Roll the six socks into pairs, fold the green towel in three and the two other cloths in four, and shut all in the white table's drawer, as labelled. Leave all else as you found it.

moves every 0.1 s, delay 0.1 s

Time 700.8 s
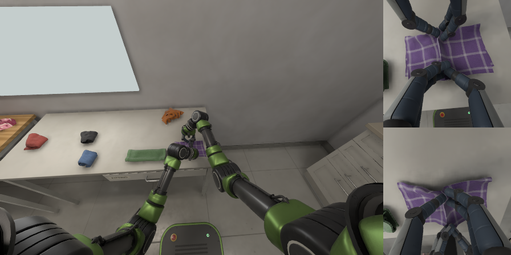C549 R496686385503600500600497507000t500490646i512504647m488505647e537636304 L498686363496584555598514486000t500502644i512498646m488491646e451656257 E497549

R500494499 L500494499
hold
hold
hold
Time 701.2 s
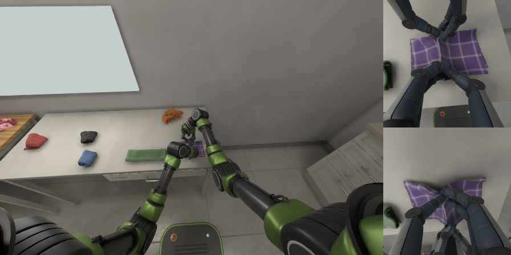C549 R496684385503600500600497507000t500490646i512504647m488505647e537636304 L498683363496584555598514486000t500502644i512498646m488491646e451656258 E497549

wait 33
R500495499 L500495499
R500490499 L500490499
R500483499 L500483500
R500479499 L500479499
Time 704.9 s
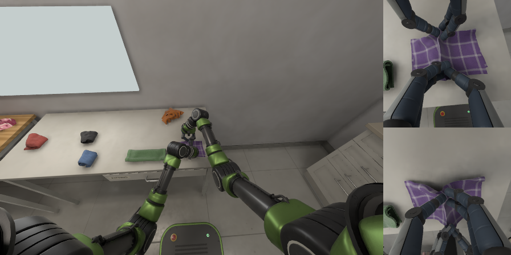C549 R496683385503600500600497507000t500490646i512504647m488505647e537636304 L498682363496584555598514486000t500502644i512498646m488491646e451656258 E497549

R500477499 L500477499
R500476499 L500476499
R501476499 L501475499
R501475499 L501475499
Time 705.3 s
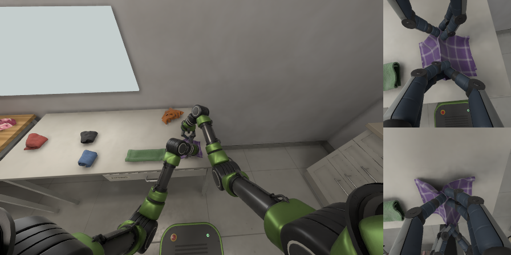C549 R496676385503600500600497507000t500490646i512504647m488505647e536635305 L498675363496584555598514486000t500502644i512498646m488491646e452655260 E497549

R502476499 L502476499
R503476499 L503477499
R505477499 L505477500
R506477499 L506478499
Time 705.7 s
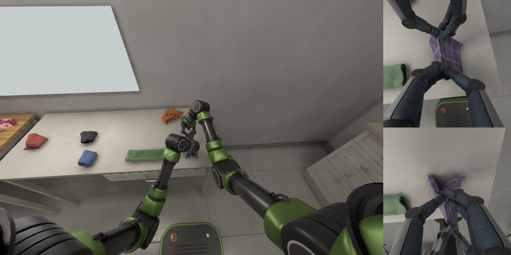C549 R496667385503600500600497507000t500490646i512504647m488505647e536634306 L498667363496584555598514486000t500502644i512498646m488491646e454654264 E497549

R506481499 L506481499
R505486499 L504485499
R503492499
L501496499
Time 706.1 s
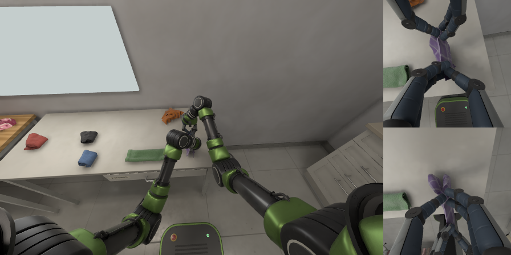C549 R498662385502600500600498507000t500490646i512504647m488505647e537633307 L500661363496584555598514486000t500502644i512498646m488491646e455654266 E497549

hold
hold
hold
hold
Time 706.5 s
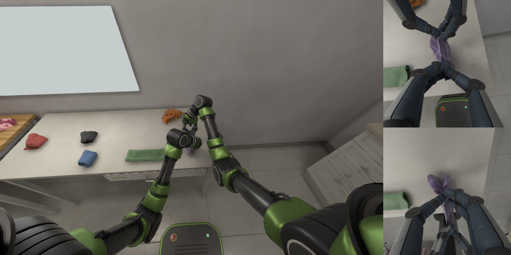C549 R498661385503600500600497507000t500490646i512504647m488505647e537633308 L500660363496584555598514486000t500502644i512498646m488491646e455653266 E497549

hold
hold
hold
hold
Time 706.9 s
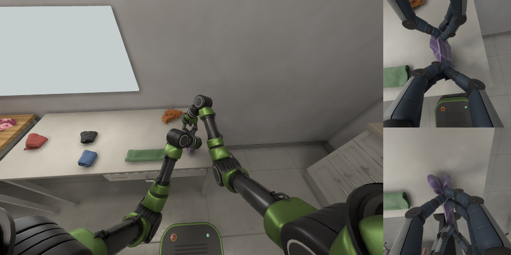C549 R498661385503600500600497507000t500490646i512504647m488505647e537633308 L500660363496584555598514486000t500502644i512498646m488491646e455653266 E497549

hold
hold
hold
hold
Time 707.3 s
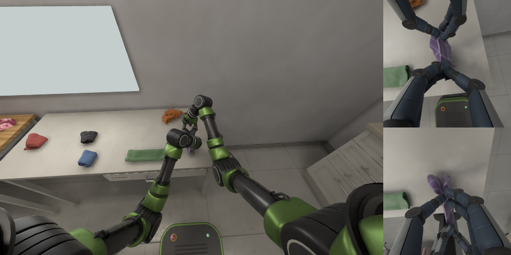C549 R498661385503600500600497507000t500490646i512504647m488505647e537633308 L500660363496584555598514486000t500502644i512498646m488491646e455653266 E497549

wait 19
R504499500 L504500500500500499500
R509499502 L509500501500500498500
R516500503500500501500 L516500503500500497500
R521500504 L520500504500500496500
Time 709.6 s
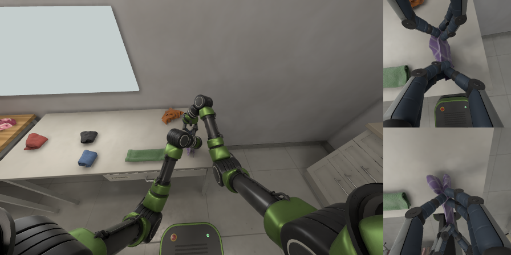C549 R499661386503600500600497507000t500490646i512504647m488505647e537633308 L501660364497584555598513486000t500502644i512498646m488491646e456653267 E497549

R523500504500500502500 L522500505501500496500
R524500505 L523500505500500496500
R523500505500500502500 L523500504500500496500
R524501505 L523500504500500496500
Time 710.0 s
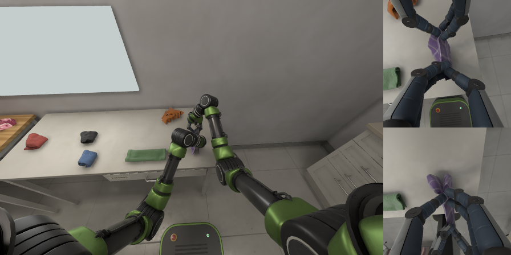C549 R506661387501600500600499507000t500490646i512504647m488505647e541633308 L508661365500584555599509486000t500502644i512498646m488491646e457653268 E497549

R523501504500500502500 L523501504501500495500
R524501504 L523501504501500495500
R524501504500500502500 L523501504501500495500
R524500504 L522500504500500496500
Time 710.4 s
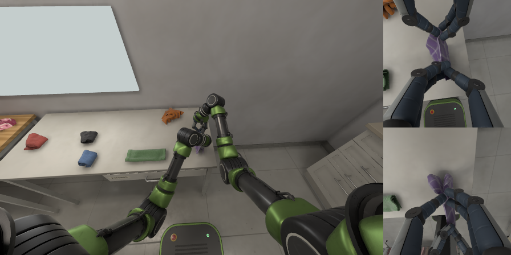C549 R514662389499600500600501507000t500490646i512504647m488505647e545633309 L516661367504583555599505486000t500502644i512498646m488491646e460652270 E497549

R523500504500500502500 L523500503500501496500
R523500503 L523500503500500496500
R524501503500500502500 L523501502500500496500
R524501503 L523501503501500496500
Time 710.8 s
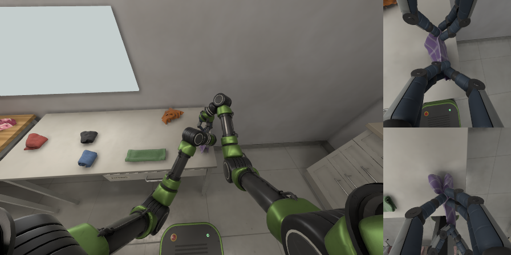C549 R522662391497600500600503507000t500490646i512504647m488505647e548633310 L524662369508583555599500486000t500502644i512498646m488491646e462650272 E497549

R524501503 L523501503501500496500
R525500503500500501500 L524501503501500496500
R525500503 L524500502500500496500
R526500503500500502500 L525500502500501496500
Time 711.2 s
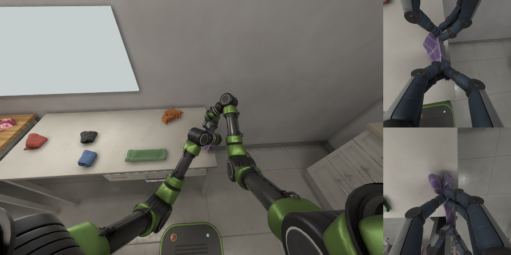C549 R530663392495600500600505507000t500490646i512504647m488505647e552633310 L532662370511583555599496486000t500502644i512498646m488491646e465649274 E497549

R526500502 L525500502
R526501502 L525501502500500497500
R524501502500500501500 L524501502500500496500
R523501502 L523501502
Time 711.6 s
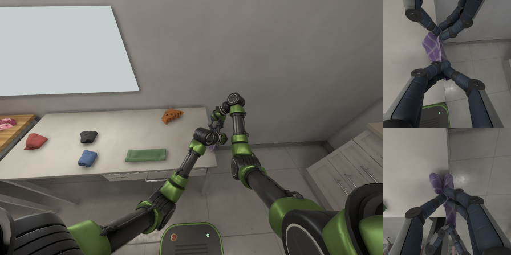C549 R540663393493600500600507507000t500490646i512504647m488505647e557631311 L541663371515582555599492486000t500502644i512498646m488491646e469647276 E497549

R522501501501500501500 L521502501501500496500
R521502501501500501500 L520502500501500496500
R519504500 L519503500
R518506500500500501500 L517506500500500498500
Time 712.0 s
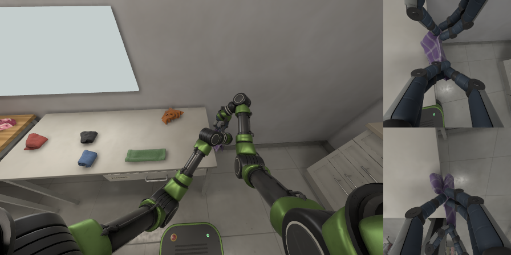C549 R547664394492600500599508507000t500490646i512504647m488505647e561631311 L549664372518581555598488486000t500502644i512498646m488491646e472646277 E497549

R516510500 L516511500
R515515500 L515516499
R512520499 L513520499
R509522499 L509521499
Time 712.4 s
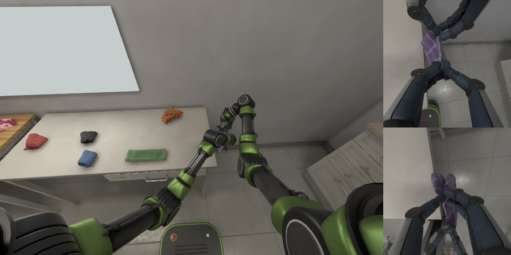C549 R553668394491600500599509507000t500490646i512504647m488505647e563631311 L554668372519581555598487486000t500502644i512498646m488491646e474644278 E497549

R504522499 L504522499
R500522499 L499522498
R496522499 L495523498
R493522499 L493522498
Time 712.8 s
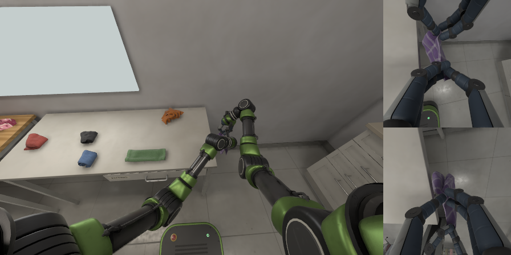C549 R555675394491600500599509507000t500490646i512504647m488505647e564631311 L556674372519581555598487486000t500502644i512498646m488491646e474645278 E497549

R492518499 L492518499
R493513498 L493513499
R495507499
hold
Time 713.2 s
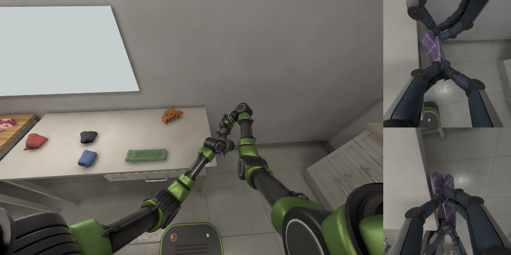C549 R553682394491600500599509507000t500490646i512504647m488505647e563632310 L554682372519581555598487486000t500502644i512498646m488491646e472646276 E497549

R498500499
L499499499
hold
hold
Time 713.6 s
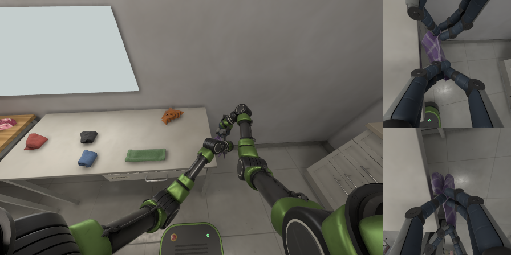C549 R552682394491600500599509507000t500490646i512504647m488505647e563633310 L554682372519581555598487486000t500502644i512498646m488491646e472646276 E497549

hold
hold
R499498499 L498498498
hold
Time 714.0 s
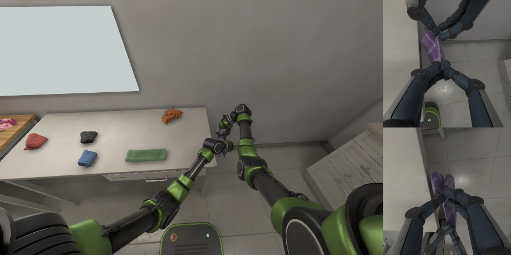C549 R552682394491600500599509507000t500490646i512504647m488505647e563633310 L554682372519581555598487486000t500502644i512498646m488491646e472646276 E497549

hold
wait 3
R496501499 L497502499
R493504499 L494504499
R489508499500500499500 L490508499
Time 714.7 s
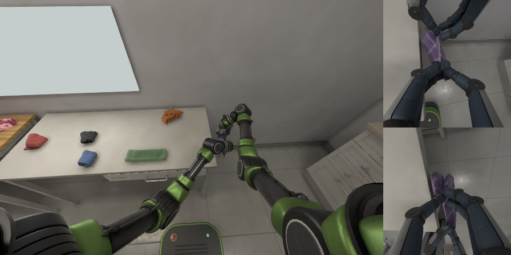C549 R552682394491600500599509507000t500490646i512504647m488505647e562633310 L553682372519581555598487486000t500502644i512498646m488491646e471646276 E497549

R487510499 L487510498
R485511499 L485511498
R484510499500500499500 L484510498
R484508498500500498500 L484508499
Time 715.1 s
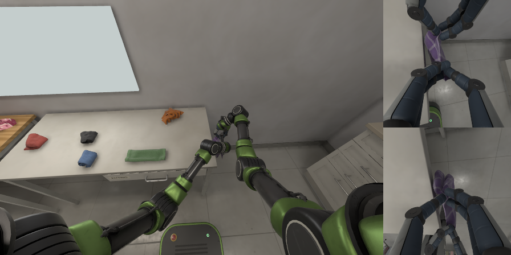C549 R548686394492600500599508507000t500490646i512504647m488505647e561633309 L550685372519581555598487486000t500502644i512498646m488491646e470647275 E497549

R484506498 L484506499
R483505498501500498500 L483505498
R482504498501500498500 L483504498
R481503498501500498500 L482503498
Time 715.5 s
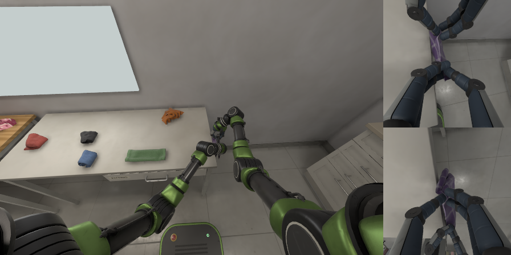C549 R543689394494600500600506507000t500490646i512504647m488505647e557634309 L544688372519581555598487486000t500502644i512498646m488491646e466649272 E497549

R481503499500500498500 L481503498
R480502499500500498500 L481503498
R480502499500500498500 L481503499
R480502498501500498500 L481502499
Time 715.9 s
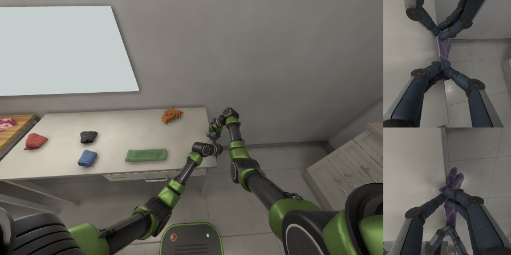C549 R537690394496600500600504507000t500490646i512504647m488505647e554634309 L538689372519581555598487486000t500502644i512498646m488491646e463651270 E497549

R481501498501500497500 L481501498
R481501498500500497500 L481500498
R480500498500500497500 L481501498
R481500499500500497500 L481501499500500499500
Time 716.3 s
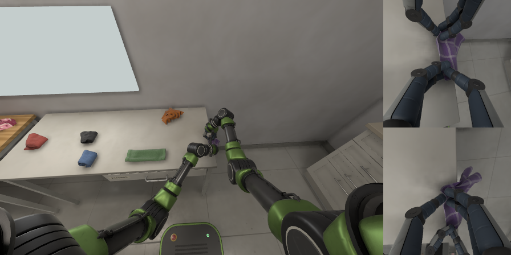C549 R530691394500600500600500507000t500490646i512504647m488505647e551634308 L532690372519581555598487486000t500502644i512498646m488491646e460652268 E497549

R480500499500500496500 L481501499
R481500499500500496500 L481500499
R480500498501500496500 L481500498
R481500498501500496500 L481500498
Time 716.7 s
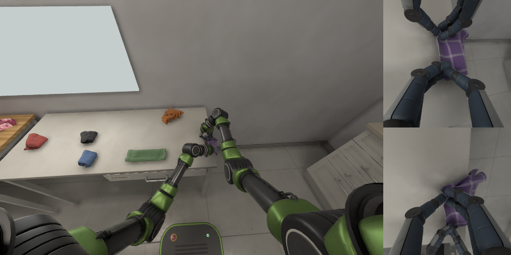C549 R525691394503600500600497507000t500490646i512504647m488505647e548634309 L527690372520581555598486486000t500502644i512498646m488491646e458653267 E497549

R481499498501500496500 L482500498
R481499498500500496500 L482499498500500499500
R481500498500500496500 L481500498
R481500498500500496500 L481500498
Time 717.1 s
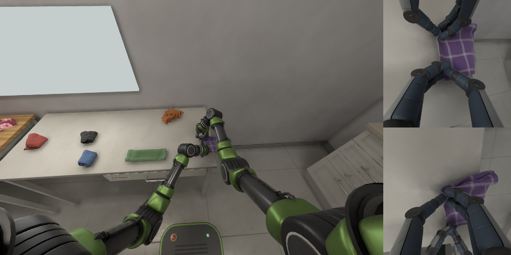C549 R518691393508600501599492507000t500490646i512504647m488505647e544633309 L520691371520581555598485486000t500502644i512498646m488491646e455654264 E497549

R481500499501500496500 L481500499
R480499499501500496500 L482500499500500499500
R481500499500500495500 L482500499
R481500498500500495500 L482500499
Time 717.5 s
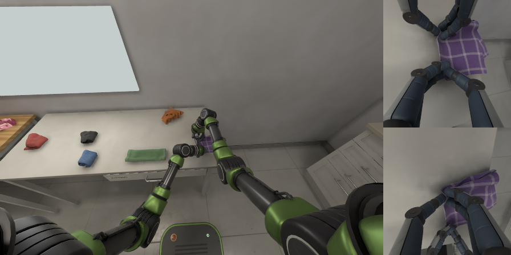C549 R513691393513599501599487507000t500490646i512504647m488505647e541632309 L515691371521581555598484486000t500502644i512498646m488491646e453655263 E497549

R481500498500500495500 L482500498500500498500
R481500498501500496500 L481500498
R481499499501500496500 L481500498501500498500
R481499498501500495500 L481500498
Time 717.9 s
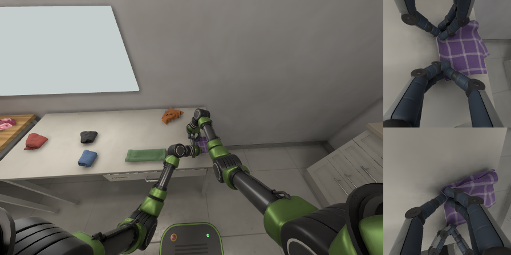C549 R506692393519598501598481507000t500490646i512504647m488505647e536630310 L508691371523580555597482486000t500502644i512498646m488491646e450655260 E497549

R481500498500500495500 L482500498500500499500
R481500498500500495500 L482499499500500498500
R482500499500500496500 L483499499
R485500499500500496500 L485500499
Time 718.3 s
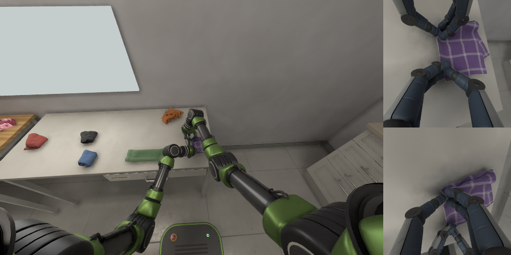C549 R501692393524597501597476507000t500490646i512504647m488505647e532628312 L503691371524580555597481486000t500502644i512498646m488491646e449656259 E497549

R489499499 L489500499
R494499499
hold
hold
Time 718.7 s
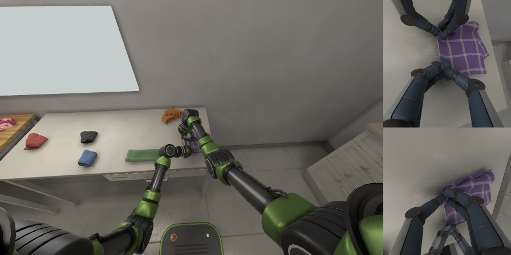C549 R497692393527596501596473507000t500490646i512504647m488505647e529625313 L499691371525579556597480486000t500502644i512498646m488491646e448656258 E497549

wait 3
R501500499 L501500499
R502500499
hold
hold
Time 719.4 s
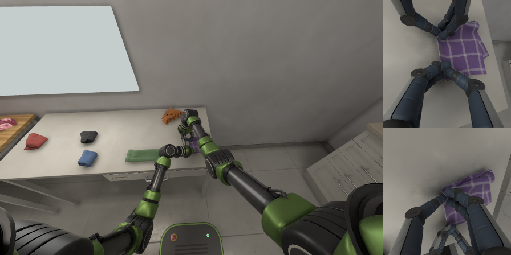C549 R497692393527596501596473507000t500490646i512504647m488505647e529625313 L499692371525579556597480486000t500502644i512498646m488491646e448656258 E497549

hold
R499499499t500517492 L499499499t500488494
R497499498t500510495i500494496m500494496 L497499499t500496497i500504497m500505498
R494499498t500497499i500508499m500507499 L495499499t500510500i500490499m500495499
R493499498t500488500i500517500m500516500 L493499498t500516501i500484500m500488501
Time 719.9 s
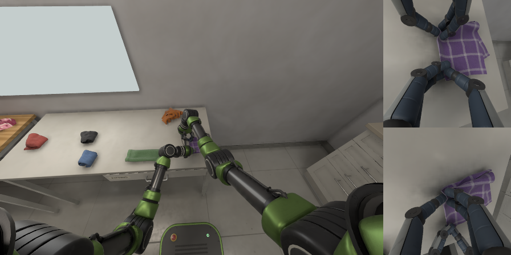C549 R496692393527596501596473507000t500490645i512504647m488505647e529625313 L498691371525579556597480486000t500503644i512497646m488491646e448656258 E497549

R494498499t500485500i500518500m500517500 L494498499t500519502i500486500m500486501
R496498499m500514500 L495498499t500515501i500487501
Rt500495500i500506500m500506500 Lt500508501m500495501
R499499499 Lm500499500
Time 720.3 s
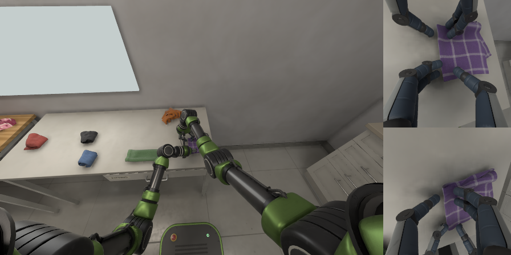C549 R494692393527596501596473507028t500476645i512522646m488522647e528624313 L496691371525579556597480486026t500523645i512480646m488478647e448656258 E497549

hold
Li500499500
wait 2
R496499499500500502500 L495499499500500502500
R491499498500500505500 L490499499500500504500
R487497498500500507500 L487497499500500507500
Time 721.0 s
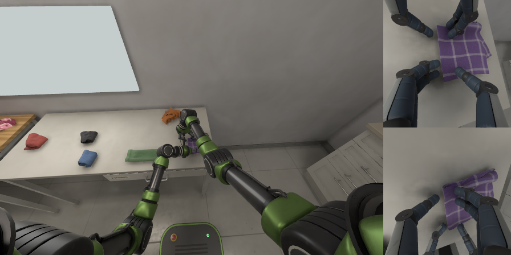C549 R494692393527596501596473507029t500476645i512522647m488522647e528624313 L496691371524580556597480486028t500524646i512478647m488478647e448656258 E497549

R487493498500500509500 L487494498500500508500
R490486499500500509500 L490487498500500507500
R493480499500500508500 L492480499499500505500
R497478499500501507500 L493478499498499503500
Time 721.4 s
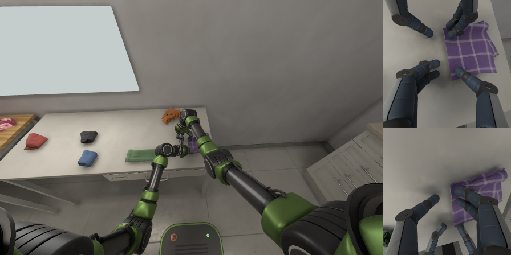C549 R489690393518598501598482507029t500476645i512522647m488522647e528625313 L491690370518581556598488486028t500523646i512478647m488478647e448656257 E497549

R499479498500501505500 L492479500497498501500
R501482499500502504500 L491482500497497500500
R502482499500502503500 L489483501496497499500
R503483499500502503500 L488483501496497499500
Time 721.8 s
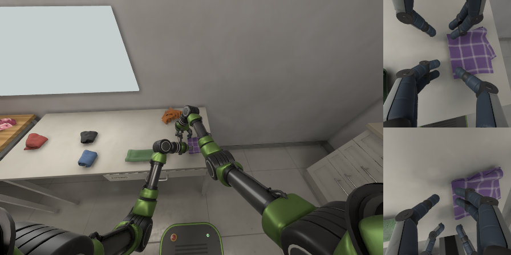C549 R488684393512599501599488506029t500476645i512522647m488522647e530626312 L488683371515583554599490487028t500523646i512478647m488478647e447656259 E497549

R504483499500502503500 L487483503496497499500
R504484499500502503500 L487484503496498499500
R506484499500502503500 L486484504496498498500
R507485499500502503500 L485485505495497498500
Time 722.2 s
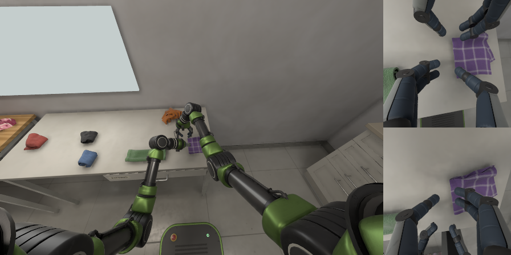C549 R489677393508600501600492503029t500476645i512522647m488522647e531628311 L484677372515585550599488491028t500523646i512478647m488478647e447655263 E497549

R508485499500502503500 L484485506496497498500
R508486499500502503500 L483485507496497499500
R509486499500502503500 L482486507496497499500
R511487499500502503500 L481487507495497498500
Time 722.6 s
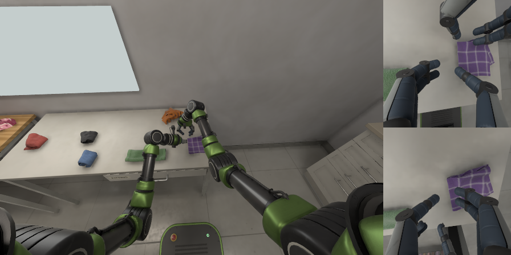C549 R491673393505600501600495501029t500476645i512522647m488522647e533629311 L479673373515587546599485495028t500523646i512478647m488478647e446654266 E497549

R513487500500502503500 L481488508495497498500
R514489500500502503500 L480489509495497498500
R515489500500502503500 L479489510496497499500
R517491499500502503500 L477491510496497499500
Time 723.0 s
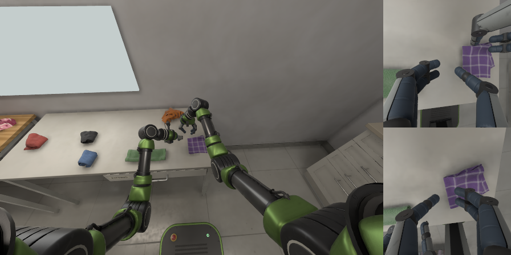C549 R495669393501600501600499499029t500476645i512522647m488522647e536630311 L473669376516589542599483499028t500523646i512478647m488478647e445652272 E497549

R519491500500502503500 L476491510496497499500
R520492500500502503500 L475492511496498498500
R521492500500502503500 L476493512496498498500
R518495499 L479495510497498499500
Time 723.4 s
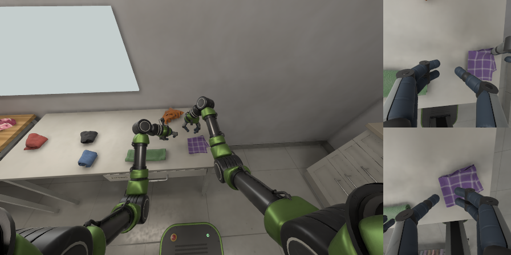C549 R501667393498600501600502497029t500476645i512522647m488522647e539631310 L465666380516591538598481503028t500523646i512478647m488478647e442650277 E497549

R515496499500501502500 L484496507497498499500
R509498499
L496498501
hold
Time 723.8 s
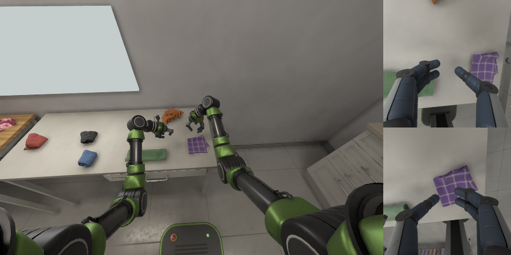C549 R506665393495600501600505495029t500476645i512522647m488522647e542632309 L459665383517592535598480506028t500523646i512478647m488478647e440648282 E497549

hold
hold
B503500500
B510500500
B521500500
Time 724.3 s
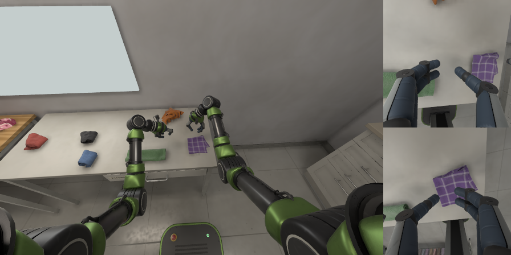C549 R506665393495600501600505495029t500476645i512522647m488522647e542632310 L458665383517592535598480506028t500523646i512478647m488478647e440648282 E497549

B532499500
B541499500
B547499500
B550499501
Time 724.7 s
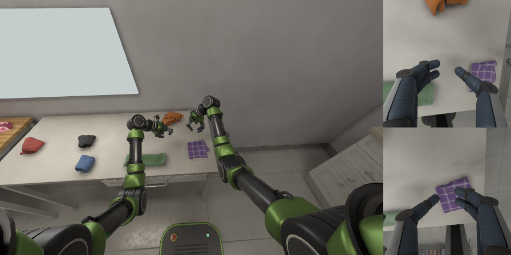C548 R506665394495600501600505495029t500476645i512522647m488522647e542632311 L459665384517592535598480506028t500523646i512478647m488478647e440648283 E497549

B550499501
B547500500
B542500500
B534500500
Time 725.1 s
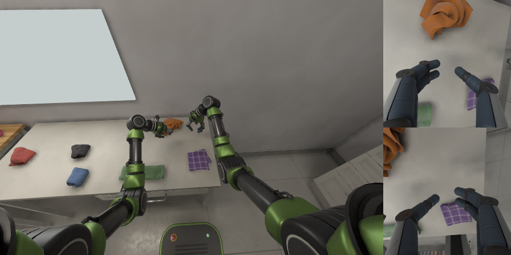C549 R506665393495600501600505495029t500476645i512522647m488522647e542632309 L458665383517592535598480506028t500523646i512478647m488478647e440648281 E497549

B523499500
B512500500
hold
hold
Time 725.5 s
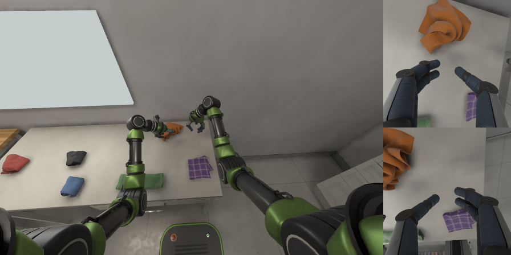C549 R506666392495600500600505495029t500476645i512522647m488522647e542632307 L459665382517592535598480506028t500523646i512478647m488478647e440648280 E497549

hold
hold
hold
hold
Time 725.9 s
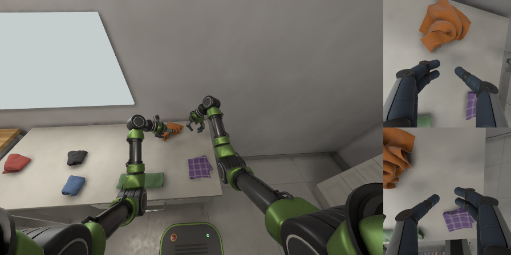C548 R506665393495600501600505495029t500476645i512522647m488522647e542632310 L459665383517592535598480506028t500523646i512478647m488478647e440648282 E497549

hold
hold
hold
hold
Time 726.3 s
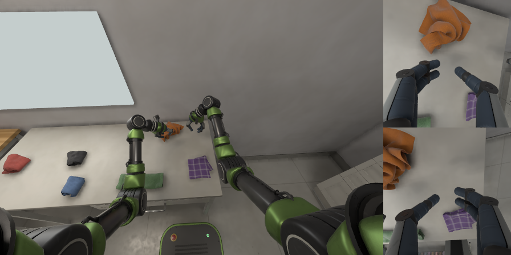C549 R506665393495600501600505495029t500476645i512522647m488522647e542632309 L459665383517592535598480506028t500523646i512478647m488478647e440648282 E497549

hold
hold
hold
hold
